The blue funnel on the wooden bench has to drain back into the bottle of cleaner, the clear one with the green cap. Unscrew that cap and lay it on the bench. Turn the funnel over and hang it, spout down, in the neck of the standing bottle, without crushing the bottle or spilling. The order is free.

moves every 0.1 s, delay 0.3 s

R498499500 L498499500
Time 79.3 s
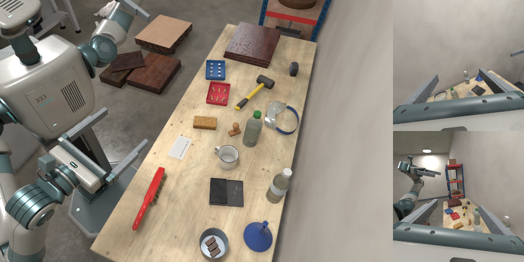C553 R453634357556507582579524444128e373702293 L474606454576529443438510422128e444623566

hold
L500499501
L502500502499499501500
L506500503498499502500
L509501504497498503500e504506501
L513501505497498504500e504508502
L517503506496498505500e504511502
L520504507496497506500e508512501
L524506507495497506500e510515500
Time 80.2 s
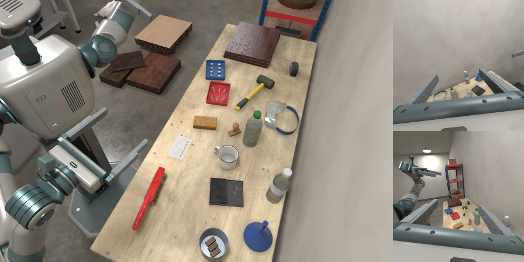C553 R453634357556507582579524444128e373702293 L476606455576530443438508422128e445624566

L528508508495496507500e512516500
L531511508495496508500e513518499
L533513508495495509500e514518499
L535517507494495510500e516520497
L538520506494495510500e516521497
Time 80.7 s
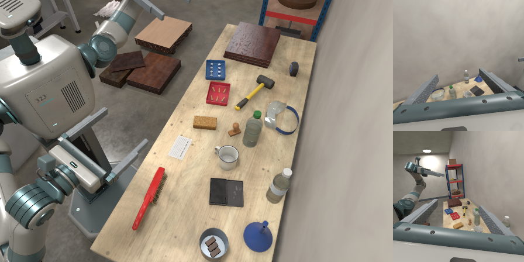C553 R453634357556507582579524444128e373702293 L485609458576533444441498419128e448630567

L540523505495495511500e519521495
L541527503496495511500e520522494
L542531501497495511500e521521492
L542535498497495511500e522522490
L542538496498495512500e524521488
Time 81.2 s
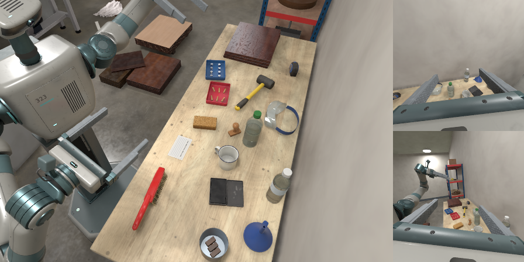C553 R453634357556507582579524444128e373702293 L501616460574539445447483417128e455639565

L541542494499495512500e525521486
L541545491500495512500e527520484
L539547488501496511500e528520482
L537549485502496510500
L534550483504497510500
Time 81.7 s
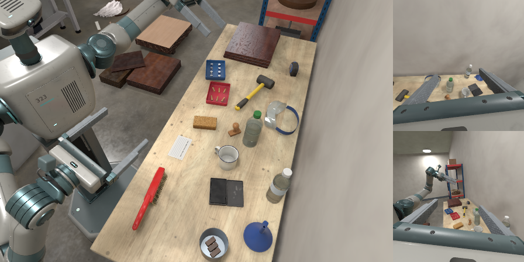C553 R453634357556507582579524444128e373702293 L519631459570550448457471414128e464648561

L531551481505497509500e529517476
Re500500500 L529551480506497509500e529514475
L526550480507497508500e526511475
L524549480507497507500e525509474
Re500500500 L523550479509497506500e526506472
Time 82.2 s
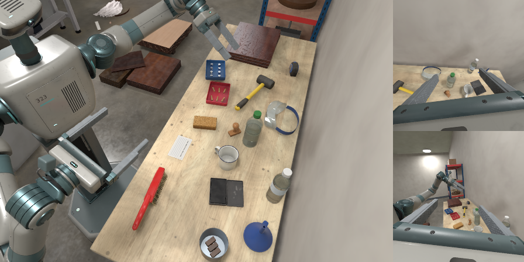C553 R453634357556507582579524444128e373702293 L535651453563562453466468412128e474655554

L520547481509498505500e522505474
Re501500500 L517543483509498504500e521503475
L515540485509498504500e518501475
L513537487510498503500e518501477
L512534489510499502500e516499477
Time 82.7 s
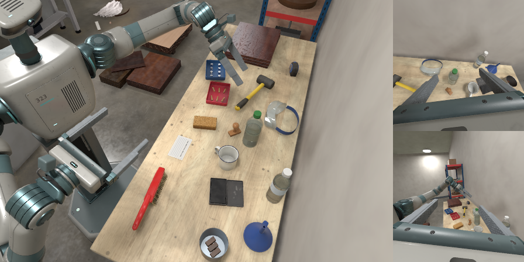C553 R453634357556507582579524444128e372702293 L545672445558572463472475407128e484659544

L510531491509499501500e514498479
L509527492509499500500e513498481
L508523494508499500500e511496483
L506520495507499500500e510495484
L506517497506499500500e509496485
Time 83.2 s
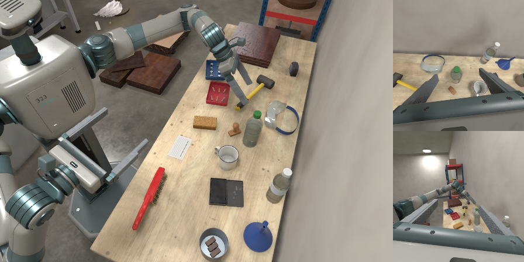C553 R453634357556507582579524444128e372702293 L552688440555579474475486404128e491659535

L504513497506500499500e507497489
L503510499505500499500
L502507499504500499500
L501505499
hold
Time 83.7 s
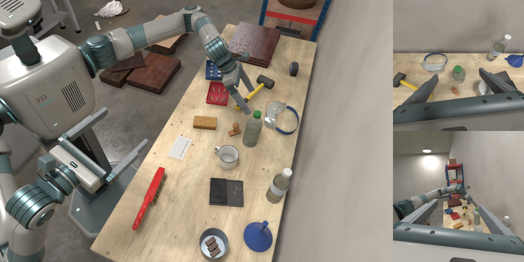C553 R453634357556507582579524444128e372702293 L555697438556581483476496403128e494657530

hold
hold
hold
hold
hold
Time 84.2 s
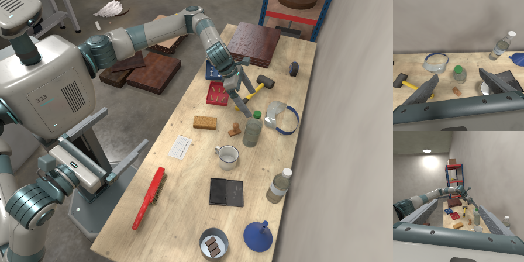C553 R453634357556507582579524444128e372702293 L556699437556581486476500403128e495657528

L497497500
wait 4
L502505499500500500460
L507513498500500500460
L513524497501499500460
L518531496501499500460
L519533495501500500460e507508489
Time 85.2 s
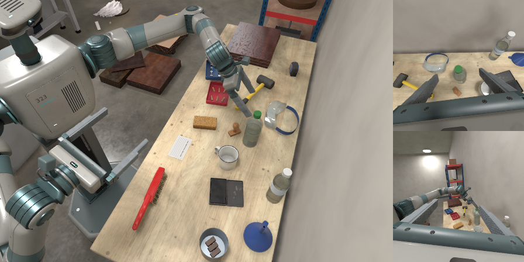C553 R453634357556507582579524444128e372702293 L556699437556581486476500403128e495657528

L519530495500500499486e506507490
L514524496
L510516497
L505509499
hold
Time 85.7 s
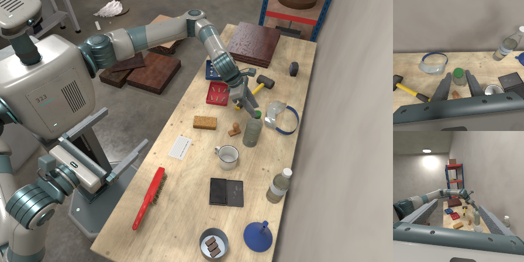C553 R453634357556507582579524444128e372702293 L563711436556582487476501403044e497660525

L500500500
hold
hold
L498498499500500500493
hold
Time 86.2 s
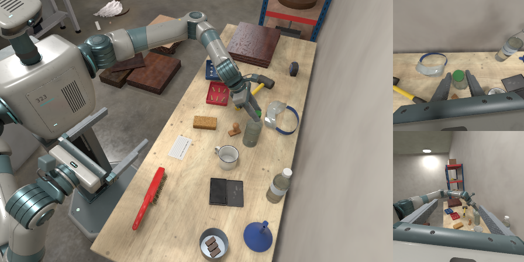C553 R453634357556507582579524444128e372702293 L566716435557581487477500403044e498661524

L498498500500500500493
hold
L499498500500500500493
hold
R499503502499501500500 L499493500
R501510505498502501500 L498483500
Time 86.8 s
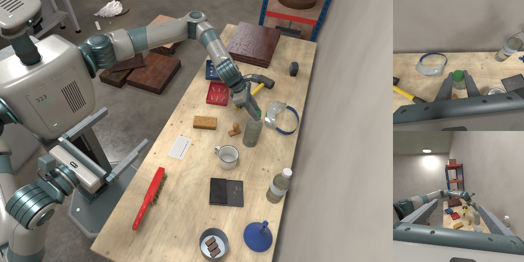C553 R453634357556507582579524444128e372702293 L566716435557581487477500403032e498661524

R504520510497504502500 L497468499500501500500
R506531516495506502500 L494453497500502500500
R508541521493508503500e495516505 L487443494500505500500
R511550525491510504500e495517506 L477440489501509501500e502481496
R513556527489511505500e497516507 L466447483502515502500e501482497
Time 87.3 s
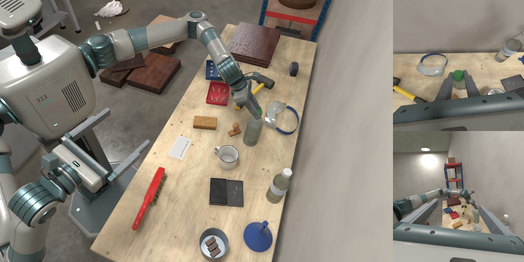C553 R454637358558509581578524442128e372703293 L567712435556582487476500403031e498660524

R514559529488512506500e499515508 L455458477502520503500e500484498
R514560529488513506500 L447472473501524503500e499489500
R514560529488513506500 L442483470501526503500
R514560529488513506500 L440491469500528502500
R514560529488512506500 L439495468500529502500
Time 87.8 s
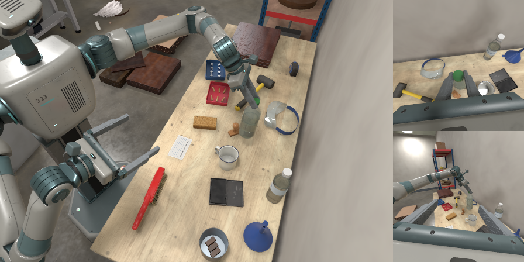C553 R460657368567523570568520429128e369709295 L557692430552583480462501407031e498654523

R515559528488512506500 L439498468499529501500
R515559528489512506500 L439499469498529500500
R516559527489512505500 L438502469497528499500
R518558527490511505500 L438506469497528499500e501502500
R521557527491510505500 L442517472497526499500
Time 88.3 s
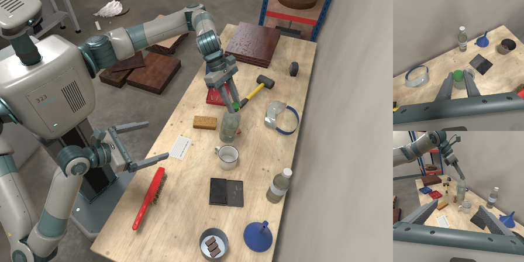C553 R466682380576539552552512416128e374716302 L534688418539585463430501428031e497652524

R524555525492508504500 L451530476497522498500
R526553523494506503500 L464543483497516499500
R527548520495505502500 L479550490498509499500
R526541517 L490549496
R524533513498502501500 L496543499
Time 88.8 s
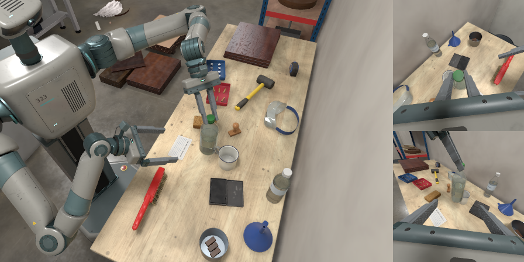C553 R475707391579551534538504408128e382727317 L511693406523582448409500459031e498654524

R520525509 L497532500
R515517507 L497523500
R509511504 L498514500
R504505502
hold
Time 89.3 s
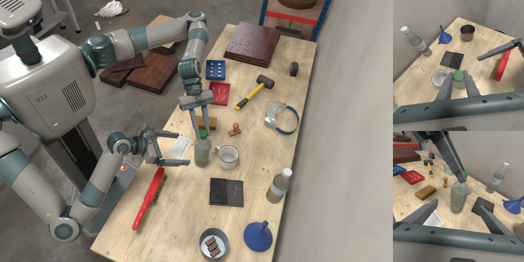C553 R487724398579554528534500406128e385734327 L506712404520581445406500467031e497662525

L498500501
R499499500
hold
hold
hold
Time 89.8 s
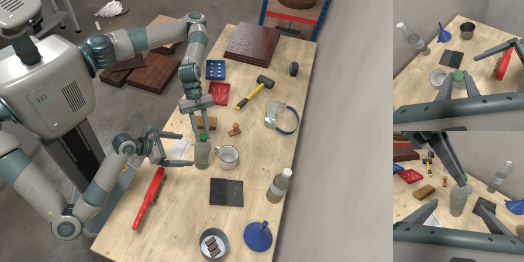C553 R489727399579554528534500406128e385735329 L506716404520581445406500466031e497663525

R498498500
R498497500
hold
R498498500
hold
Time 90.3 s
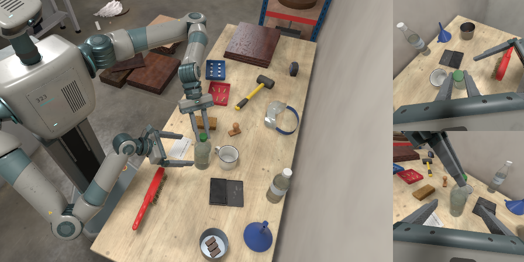C553 R489727399579554528534500406128e385735329 L506716404520581445406500466031e497663525

hold
L498498500
hold
hold
hold
L498498500
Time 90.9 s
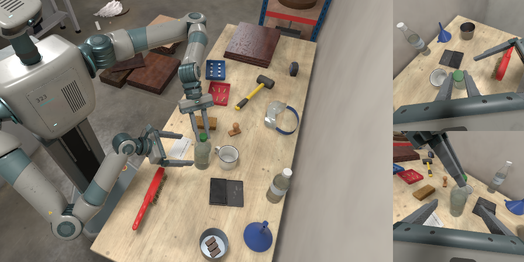C553 R489726399579554528534500406128e385734329 L506716404520581445406500466031e497663525

hold
hold
hold
R498499500500500500460 L498499500500500500516
R498499500500500500460
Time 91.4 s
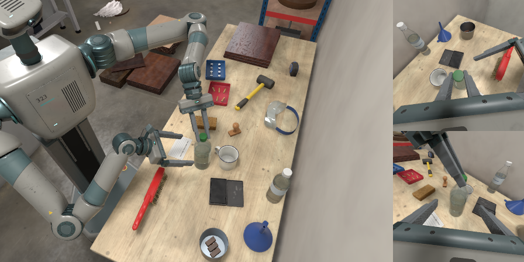C553 R489726399579554528534500406128e385735329 L506716404520581445406500466031e497663525

R498499500500500500464
hold
L499499500501502499500
L499500500504509495500
L499500499508518490500
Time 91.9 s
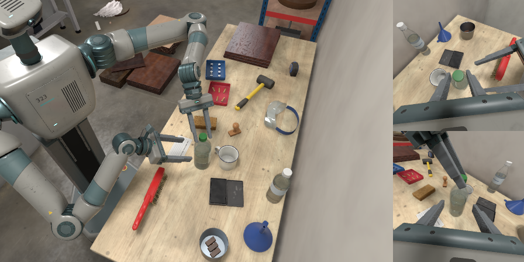C553 R489726399579555528534500406087e385734329 L506716404520581445406500466047e497663525

L498499499513529484500
L498498500516538480500
L498497500519546477500
Re501499500 L499497501520551477500e510488478
L499496501521554477500
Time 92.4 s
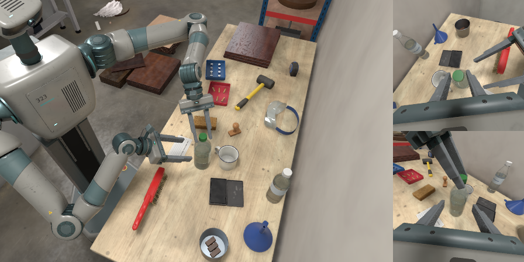C553 R489726399579555528534500406087e385734329 L506716404518583448402511483047e498663523

L499496501521555479500
L498496501520556481500
L498496501519557482500
L498496501518558484500e508488476
R500500500 L498495501518559486500
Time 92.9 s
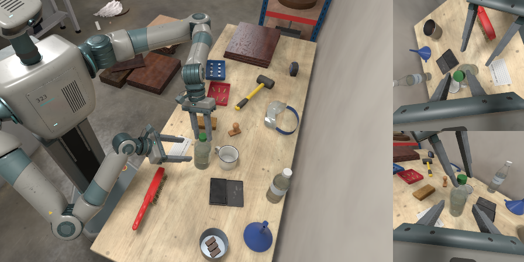C553 R489726399579555528534500406087e385734329 L506715404514591461424535554047e502658515

R506503503 L498495501517560488500
R514509505 L498495500517560490500
R522514508 L498496501516560492500
R527517510 L499495501515560494500e506491474
R529519511 L498495501514561496500
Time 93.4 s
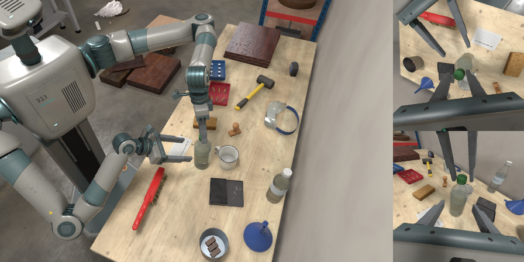C553 R490727400579555528534500406087e386735329 L506714404509597476498524597047e505654505

R529520511 L498495501513559498500
R529519511 L497497500511554500500
R527518510 L498500500509545501500
R523515509 L498507500506532501500
R517511507 L498511501503519500500
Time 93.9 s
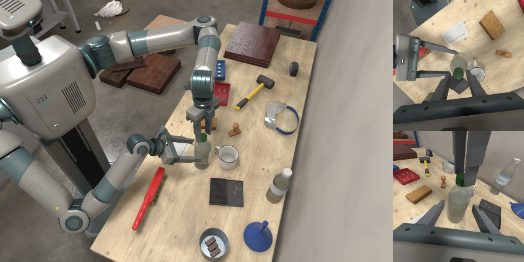C553 R501734403579555528534500406087e390735335 L506713405503600492574503567047e507651495

R509506504 L498509501
L498505501
hold
hold
L499499499500500500500
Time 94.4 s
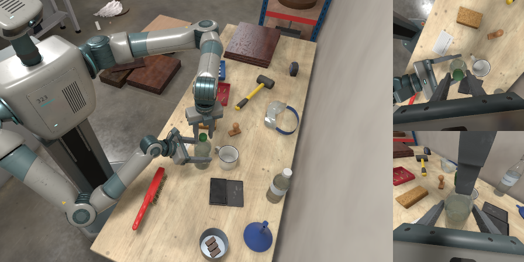C553 R510740407579555528534500406087e394735341 L506715405500600499596500528047e508652490

hold
hold
R499499500500500500497 L498498500500500500497
hold
R498498500500500499497 L498498500500500500497
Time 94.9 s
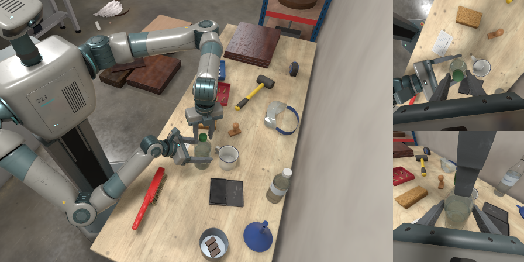C553 R510741407579555528534500406087e394735341 L506716405500600499596500528047e508653490

R498498500
R498499500500500500497 L498499500500500500497
hold
R499499500500500500497 L498499500500500500497
hold
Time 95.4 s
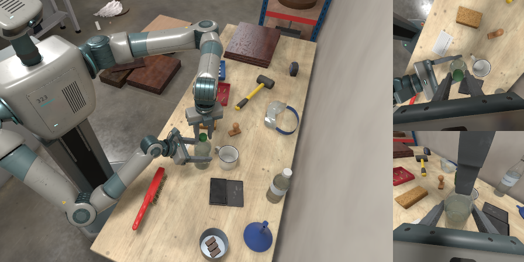C553 R510740407579554528534500406078e393736341 L506716405500600499596500528038e508652490

R499498500500500500497 L499499500500500500497
hold
R498499499500500500497 L499499500500500499497
hold
R498499500500500499497 L498499500500500499497
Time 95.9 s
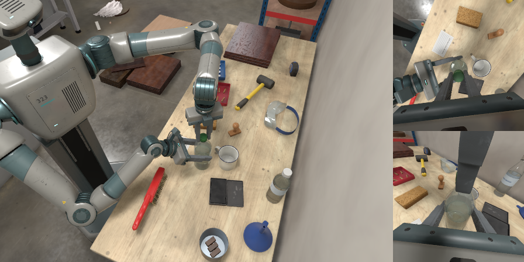C553 R511741407579555528534500406072e394735341 L506716405500600499596501528032e508653490

hold
R498499500500500500497
L499499500500500500497
R498499500500500500497
hold
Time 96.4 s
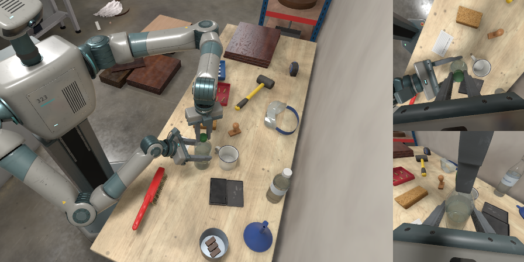C553 R511740407579554528534500406070e393736341 L505716405500600499596500528032e508653490

hold
R498499500500500500497 L499499500500489500490e500496499
L499499500500476500490
L499499500500457500490
L499499500501443499500
